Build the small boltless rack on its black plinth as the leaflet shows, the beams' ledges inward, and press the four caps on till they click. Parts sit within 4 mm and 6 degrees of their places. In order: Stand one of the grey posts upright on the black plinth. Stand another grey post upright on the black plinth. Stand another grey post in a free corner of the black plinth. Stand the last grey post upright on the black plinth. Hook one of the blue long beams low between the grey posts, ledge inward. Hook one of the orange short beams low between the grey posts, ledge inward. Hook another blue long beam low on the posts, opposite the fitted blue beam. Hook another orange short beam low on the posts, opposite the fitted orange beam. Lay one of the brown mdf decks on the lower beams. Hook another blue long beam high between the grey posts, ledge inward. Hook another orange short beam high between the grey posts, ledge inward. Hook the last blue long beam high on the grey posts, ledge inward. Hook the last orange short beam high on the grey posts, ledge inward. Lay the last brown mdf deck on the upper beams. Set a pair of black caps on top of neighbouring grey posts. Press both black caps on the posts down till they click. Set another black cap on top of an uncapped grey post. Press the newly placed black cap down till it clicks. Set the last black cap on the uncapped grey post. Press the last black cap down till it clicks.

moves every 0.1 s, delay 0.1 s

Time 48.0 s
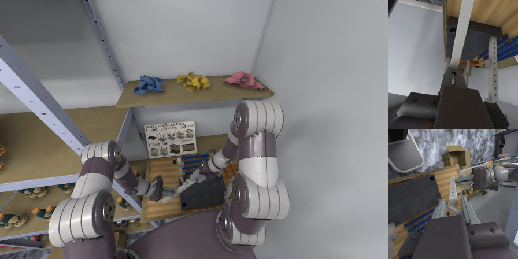C545 R497663323439579490422438487038e534552308 L469695319574566512484500599010e427588306

R491511496
R495507497
R499502498500500500462
R500499499
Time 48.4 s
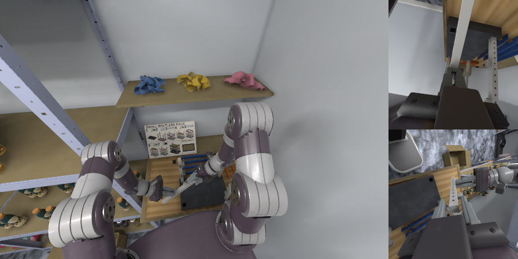C545 R495666323439579490422438487022e532554310 L469695319574566512484500599010e427588306

hold
hold
L500499499500500500516
hold
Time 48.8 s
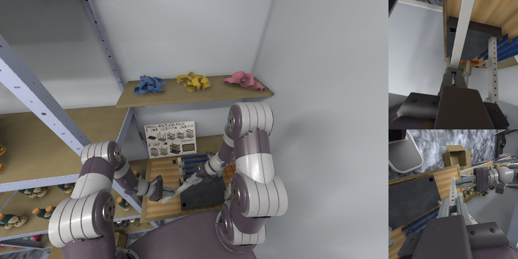C545 R495666323439579490422438488020e532554310 L469695319574566512484500599011e427588306

hold
hold
L499498498
L491491497
R500498499501499501500 L483484496
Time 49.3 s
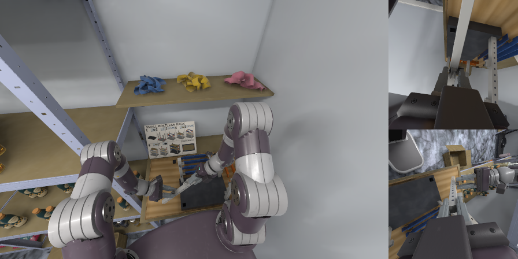C545 R495666323439579490422438488020e532554310 L467694319574566512484500599026e426586305

R499497498504494501500 L480482496503503503500
R498497497507486501500 L482485496505506507500
R497496496511476501500 L486489497507509510500
R497495496515470502500 L490493499508513512503
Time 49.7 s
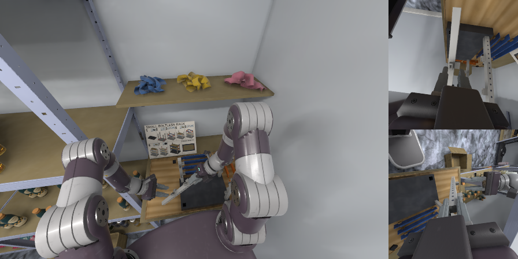C544 R494665322441580485427440466020e531554310 L460687318569572511492493599026e424577301

R497494496517466502500 L491495500509519513500
R498494496517465502500 L490496501509523515500
R497493496517465503500 L488497502510525516500
R497493496517465503500 L487497503510526515500
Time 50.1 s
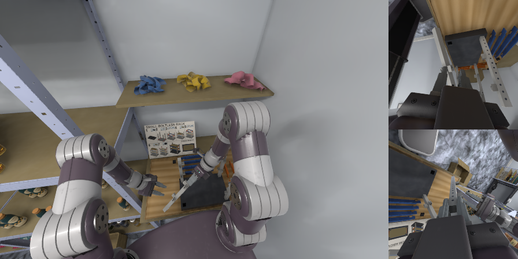C545 R493663320449583477459453422020e528552307 L455686318554584502526481595029e429571298

R497494496518464503500 L487497503509528514500
R497494496517464503500 L487498503507529514503
R497494497517465504500 L486498504505529513500
R497494498517465504500 L486498504503529512500
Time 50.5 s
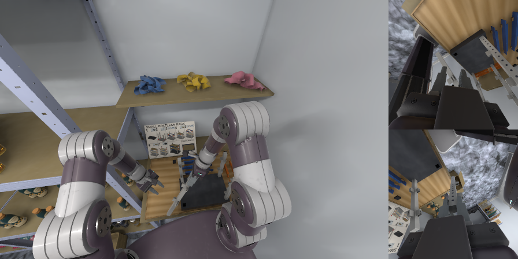C544 R492661320460588475508476403020e525550303 L449685321535593493566481573032e434567298

R497494498517464504500e494494492 L486497504501529512500e507499501
R496494497516464504500 L486497503501529512500
R496494497516464504500 L487497503501529512500
R496494497516464504500 L488498503501526511500
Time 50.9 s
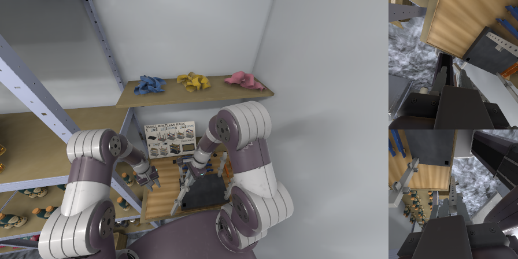C545 R490659319468592478559501419020e523547298 L444684323514598484592493537032e439566298

R496494498517464505500 L490498503501520508500
R496494498517464505500 L493498501501514506500
R496493498516464505500
R495493498515463504500 L499499499500502501500
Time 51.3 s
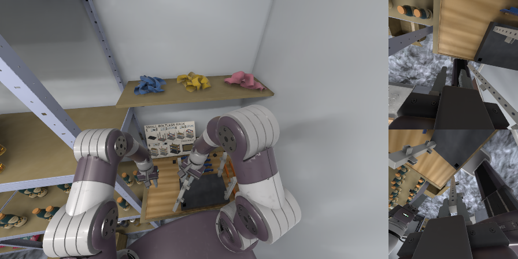C544 R488657319472595486591521463019e524546291 L440683324501599484599501516032e442566299

R495493498512462503500
R495493497509461501500
R495493496507460500500
R496493496507461500500
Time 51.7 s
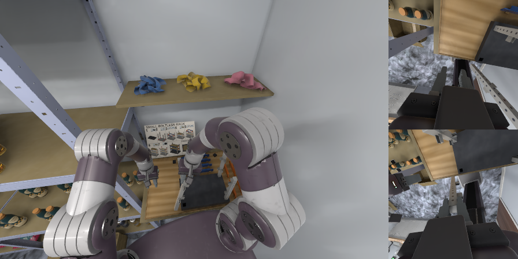C544 R486654318479597486594524523020e523546289 L440683324501599483599502516032e442566299

R496493496507461500500
R496493496507461500500
R496494496507461499500
R496494496507461499500
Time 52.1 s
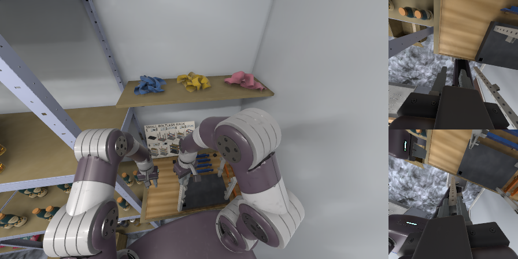C544 R485652317489598487566518573020e521545288 L440683324501599483599502516032e442566299

R495494497507460500500
R496495498507461500500
R496498498507464499500
R496501497506467499500
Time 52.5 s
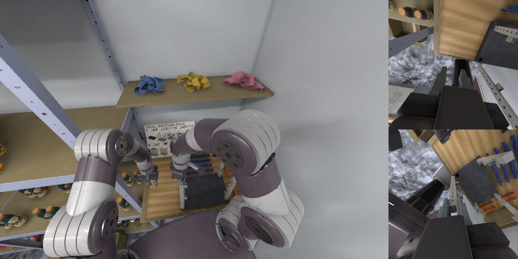C544 R483651316496600493515507599020e520545285 L440683324501599483599502516032e442566299

R497507498505473499500
R498513498505481499500
R499517499503490499500
R500518499
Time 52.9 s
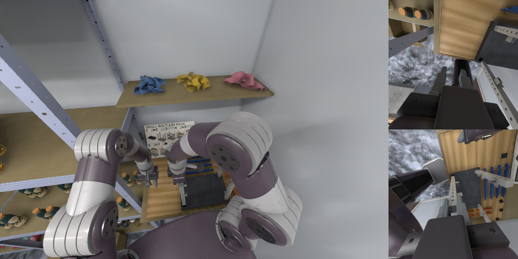C544 R482656316499600500485500599020e517547287 L440683324501599483599502516032e442566299

R501511499
R501503498501500500500
L501499498
hold
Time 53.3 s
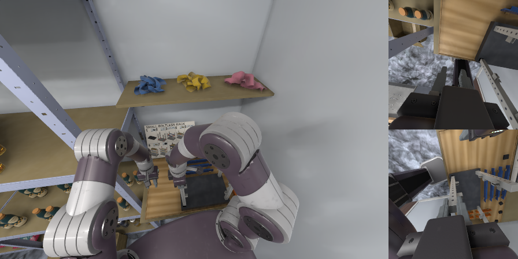C545 R482659316499600500484500599019e515548288 L440684324501599483599501516032e442566299

hold
hold
hold
R500500498
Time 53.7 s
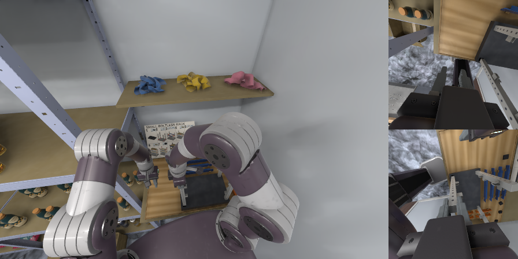C544 R482659316499600500484500599019e515548288 L440684324501599483599502516032e442566299

R499502496
hold
hold
hold
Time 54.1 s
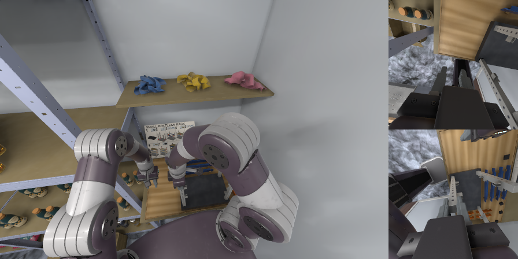C544 R481660315499600500484500599019e515548288 L440683324501599483599502516032e442566299

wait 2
R500501499
R500503499
R500506499
R500507499
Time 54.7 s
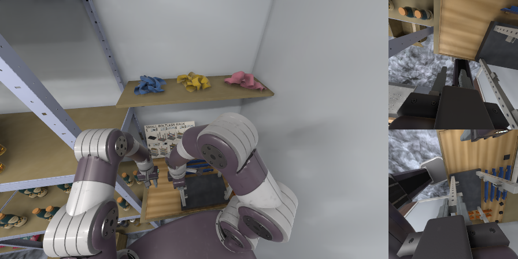C544 R481661315499600500484500599019e514548288 L440683324501599483599502516032e442566299

R500504499
hold
hold
R501506498
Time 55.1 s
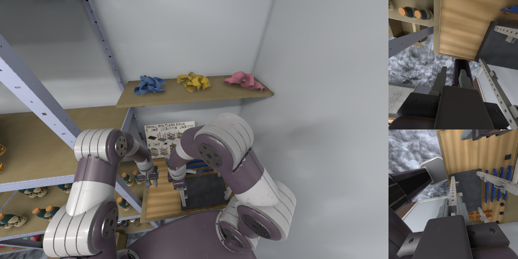C545 R481663315499600500484500599020e513549289 L440684324501599483599502516032e442566299

R501514498
R500515499
R500511499
R500506499
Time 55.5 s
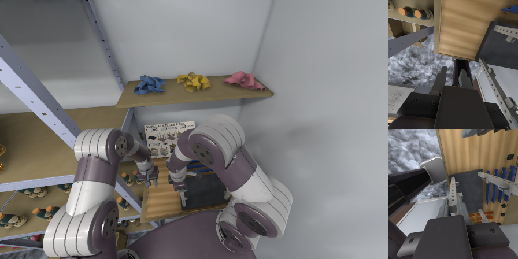C545 R481669315499600500484500599020e509552292 L440684324501599483599502516032e442566299

R501503499500500500519
hold
R501500498
hold
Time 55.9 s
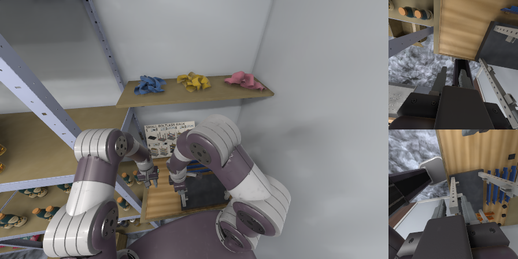C544 R481670315499600500484500599039e509553293 L440683324501599484599502516032e442566299

R500497499
R500485499
R501473499500501500508
R502469502500507501500
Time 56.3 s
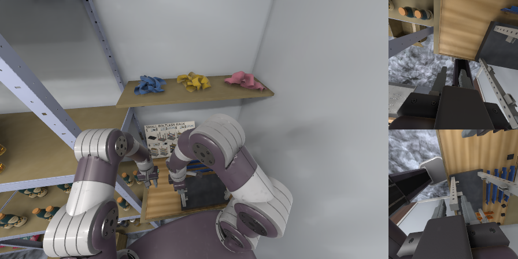C545 R481666315499600500484500599043e510552291 L441684324501599483599501516032e442566299

R504473506499516501509
R506483510498526501500
R508492513497533501510
R509499515496537501500
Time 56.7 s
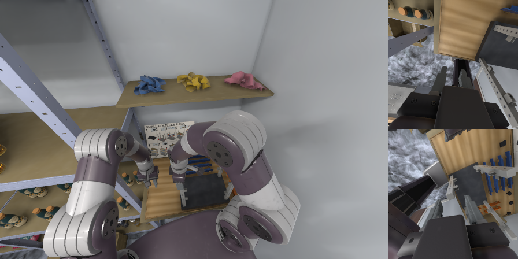C544 R483657319497600499513502599066e516547288 L440683324501599484599502516032e442566299

R509502516496540500509
R510504516496541499500
R510505515495541499509
R510504515495541500500
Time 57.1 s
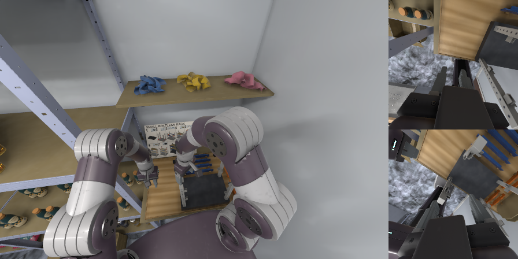C545 R487658327494600493572509569083e517549295 L440684324501599484599501516032e442566299

R510505515496540499509
R510505515496540499500
R510505515496541500500 L500499498
R510505516496541500500 L498494491
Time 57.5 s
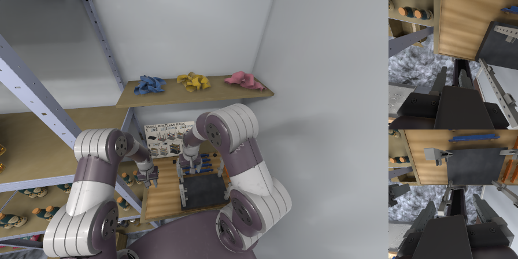C545 R491661334489599490598512515092e519550301 L440683324501599484599501516032e442566299

R509504516496541499500 L497488483
R509504515496541499500 L495482475
R509505515496540500500 L494479470
R509505516496540500500 L494482473
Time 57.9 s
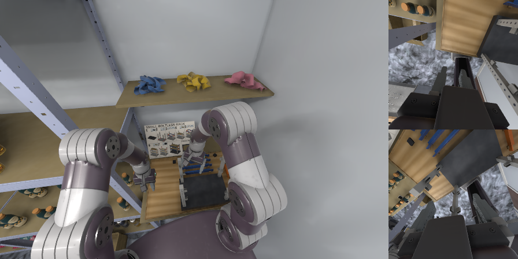C545 R495663340485598491592510462092e520552305 L439678316501599484599501516032e441561293

R509505516495540500500 L496487480
R509505516494539500500 L498493490
R509505515493537500500 L499497497
R507503512495529499500 L500499499
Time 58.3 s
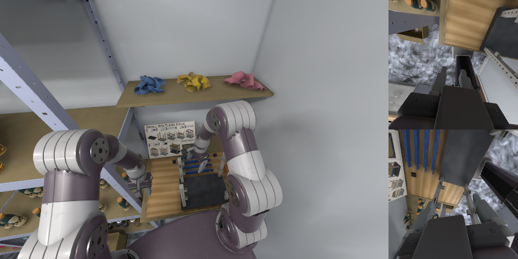C544 R499665349479598492549503413092e523555312 L437674310501599484599501516032e440555287

R504502507497519499500
R502500502499510500500
hold
R500499498500500500500
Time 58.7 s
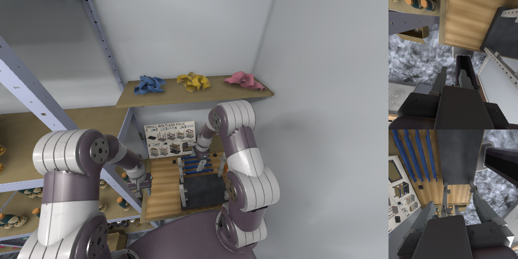C545 R500666351478597493532500405092e524555313 L437673310501599483599502516032e440555286

hold
hold
hold
hold
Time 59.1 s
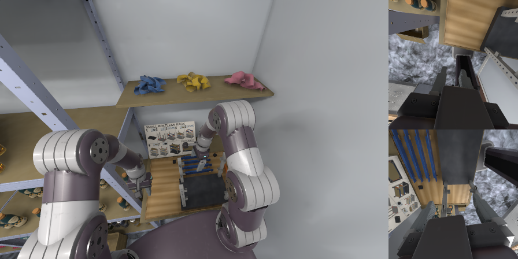C545 R500666351479597493533500405092e523556314 L437674310501599483599502516032e440555286

B502496497
B506485488
B511471477
B516458467
